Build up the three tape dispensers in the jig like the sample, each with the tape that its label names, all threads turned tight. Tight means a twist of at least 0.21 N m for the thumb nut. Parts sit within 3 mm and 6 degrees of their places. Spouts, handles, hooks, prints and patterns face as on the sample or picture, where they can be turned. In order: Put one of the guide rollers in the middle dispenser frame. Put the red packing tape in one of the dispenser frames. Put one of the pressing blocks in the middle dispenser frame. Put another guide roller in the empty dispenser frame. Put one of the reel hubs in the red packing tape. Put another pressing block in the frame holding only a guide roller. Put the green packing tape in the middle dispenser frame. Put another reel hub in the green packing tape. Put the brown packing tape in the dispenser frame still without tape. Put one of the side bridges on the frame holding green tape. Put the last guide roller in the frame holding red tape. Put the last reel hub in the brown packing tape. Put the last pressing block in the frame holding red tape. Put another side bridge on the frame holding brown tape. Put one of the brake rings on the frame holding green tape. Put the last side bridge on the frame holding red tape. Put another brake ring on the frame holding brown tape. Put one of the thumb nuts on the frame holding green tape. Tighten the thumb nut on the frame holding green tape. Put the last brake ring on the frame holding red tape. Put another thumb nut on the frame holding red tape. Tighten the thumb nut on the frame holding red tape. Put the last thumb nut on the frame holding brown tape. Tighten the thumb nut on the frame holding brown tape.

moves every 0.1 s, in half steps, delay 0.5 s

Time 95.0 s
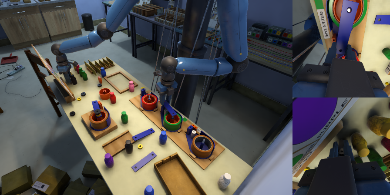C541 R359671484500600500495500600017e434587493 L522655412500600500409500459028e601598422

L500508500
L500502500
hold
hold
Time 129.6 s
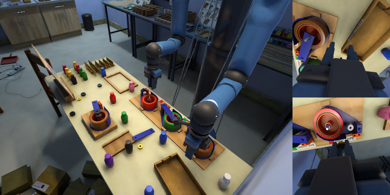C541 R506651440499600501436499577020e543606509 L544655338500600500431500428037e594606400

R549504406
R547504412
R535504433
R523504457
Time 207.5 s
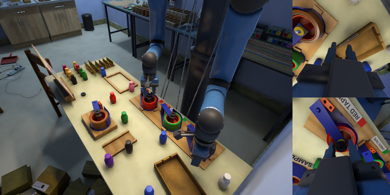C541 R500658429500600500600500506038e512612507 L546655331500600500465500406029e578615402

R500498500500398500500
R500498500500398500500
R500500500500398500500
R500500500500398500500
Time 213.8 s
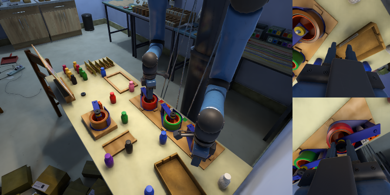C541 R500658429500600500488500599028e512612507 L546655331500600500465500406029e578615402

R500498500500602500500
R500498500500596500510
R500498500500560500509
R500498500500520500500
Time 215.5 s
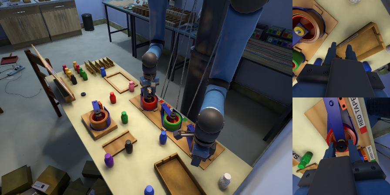C541 R500658429500600500589500546037e512612507 L546656331500600500465500406029e578615402

R500498500500398500500
R500498500500398500500
R500500500500398500500
R500500500500398500500
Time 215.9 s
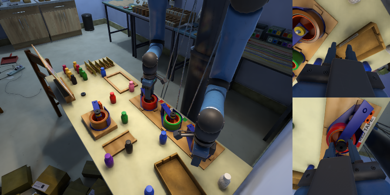C541 R500658429500600500530500595037e512611508 L546656331500600500465500406029e578615402

R500500500500398500500
R500500500500398500500
R499500502502398501500
R500500500502398501500
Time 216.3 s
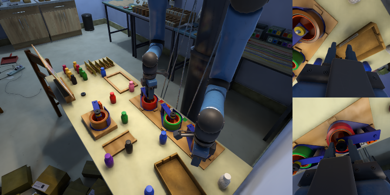C541 R500658429500600500463500593037e512611508 L546656331500600500465500406029e578615402

R500500500500398500500
R500498500500398500500
R500498500500398500500
R500500500500398500500
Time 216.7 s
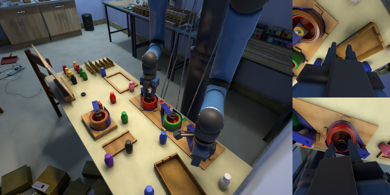C541 R500658429500600500405500531037e512611508 L546656331500600500465500406029e578615402

R500500500500398500500
R500500500500398500500
R500500500500398500500
R500500500500398500500
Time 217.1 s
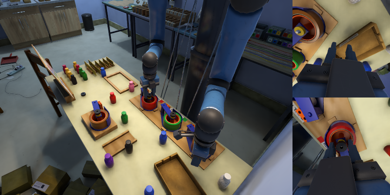C541 R500658429500600500411500455037e512611508 L546656331500600500465500406029e578615402

R500500500500398500500
R500498500500398500500
R500498500500398500500
R500500500500398500500
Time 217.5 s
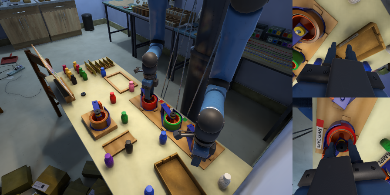C541 R500658429500600500459500409037e512611508 L546656331500600500465500406029e578615402

R500500500500398500500
R500500500500406500500
R500500500500442500500
R500500500500480500500
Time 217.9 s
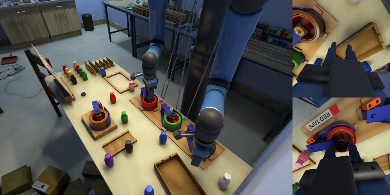C541 R500658429500600500544500410037e512612507 L546656331500600500465500406029e578615402

hold
R500498500500500500463
hold
hold
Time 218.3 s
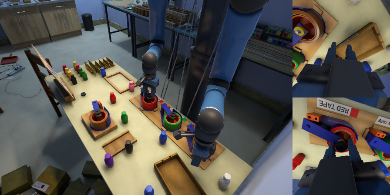C541 R500658429500600500592500461037e512612507 L546656331500600500465500406029e578615402

hold
hold
hold
R502500501500544500500
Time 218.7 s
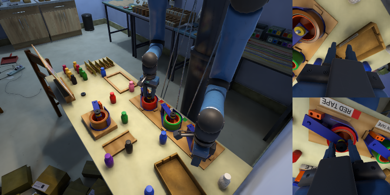C541 R500658429500600500594500465035e512612507 L546656331500600500465500406029e578615402

R502500501500588500500
R500500500500600500500
R500500500500602500500
R500500500500602500500
R500500500500602500500
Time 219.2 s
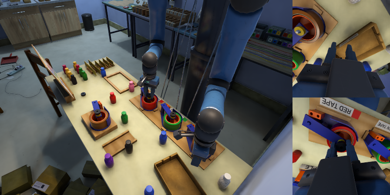C541 R500658429500600500592500461029e512612507 L546656331500600500465500406029e578615402

R500500500500602500500
R500500500500602500500
R500500500500602500500
R500500500500602500500
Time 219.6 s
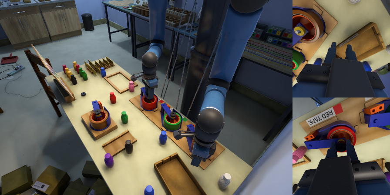C541 R500658429500600500539500408029e512612507 L546656331500600500465500406029e578615402

R500500500500602500500
R500500500500602500500
R500500500502602501500
R500500500500602500500
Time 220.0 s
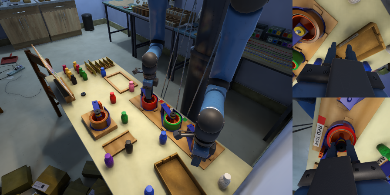C541 R500658429500600500472500404029e512612507 L546656331500600500465500406029e578615402

R500500500500602500500
R500500500502604501500
R502500501500602500500
R502500501500602500500
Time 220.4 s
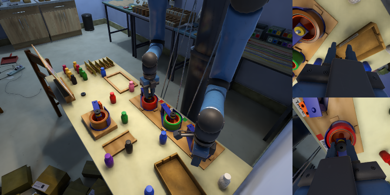C541 R500658429500600500408500460029e512611508 L546656331500600500465500406029e578615402

R500500500500602500500
R500500500500602500500
R500500500500602500500
R500500500500602500500
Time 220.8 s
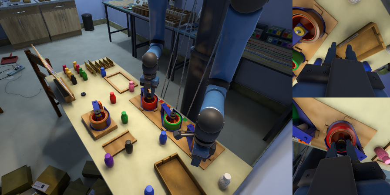C541 R500658429500600500407500537029e512612507 L546656331500600500465500406029e578615402

R500500500500604500500
R500500500500604500500
R500500500500602500500
R500500500500602500500
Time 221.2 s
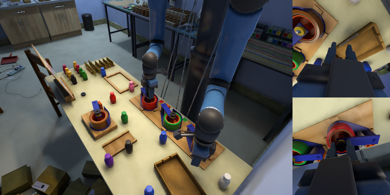C541 R500658429500600500460500591029e512611508 L546656331500600500465500406029e578615402

R500500500500602500500
R500500500500602500500
R500500500500602500500
R500500500500594500510
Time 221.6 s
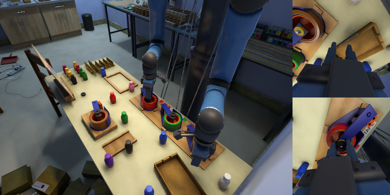C541 R500658429500600500527500596029e512612508 L546656331500600500465500406029e578615402

R500500500500558500509
R500500500500520500500
hold
hold
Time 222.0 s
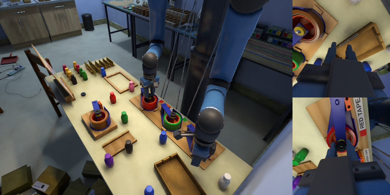C541 R500658429500600500591500541029e512612507 L546656331500600500465500406029e578615402

hold
hold
hold
R500500500500458500500
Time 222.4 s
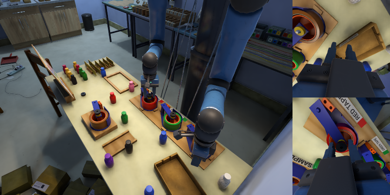C541 R500658429500600500600500506038e512612507 L546656331500600500465500406029e578615402

R500500500500414500500
R500500500500398500500
R500500500500398500500
R499500502500398500500
R499500502500398500500
R500498500500398500500
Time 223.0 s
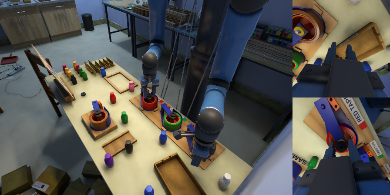C541 R500658429500600500596500528038e512612507 L546656331500600500465500406029e578615402

R502498501500398500500
R500500500501398498500
R500500500501398498500
R500500500500398500500
